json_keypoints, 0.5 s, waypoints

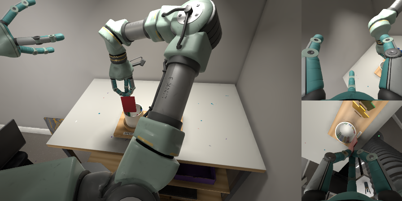R 475 -220 255, 0 0 -100, -97 22 0, 0, tips 0 -9 146, 6 5 145, -6 5 145. L 486 -25 527, 61 -79 -7, -79 -61 -3, 142, tips 0 82 147, 71 -41 147, -71 -41 147. Camera -64 -255 672, 74 -9 -66, -18 -98 -6
{"right": {"points": [475.4, -219.5, 374.9, 484.6, -222.2, 254.9, 465.1, -217.7, 255.0], "thumb": [0.0, -9.1, 146.1], "index": [5.5, 4.5, 145.0], "middle": [-5.6, 4.5, 145.0]}, "left": {"points": [412.6, 69.5, 535.3, 422.4, -74.6, 524.1, 550.3, 25.0, 529.3], "thumb": [0.0, 82.0, 146.6], "index": [71.1, -41.0, 146.5], "middle": [-71.1, -41.0, 146.5]}}

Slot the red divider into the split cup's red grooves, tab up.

{"right": {"points": [474.5, -219.1, 362.6, 486.8, -223.8, 242.6, 463.0, -215.2, 242.5], "thumb": [0.0, 6.7, 136.8], "index": [-10.7, -6.2, 132.7], "middle": [10.6, -6.2, 132.7]}, "left": {"points": [412.5, 68.9, 535.3, 422.7, -75.1, 524.0, 550.3, 24.7, 529.2]}}
